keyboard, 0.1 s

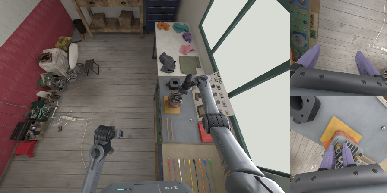R 313 780 374, 0 100 0, 69 0 -72, 22. L -203 720 26, 0 100 0, -100 0 -3, 94. Base. Head -2 66. Camera 1008, 0 92 40, 100 0 0

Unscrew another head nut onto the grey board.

R> r1 e12
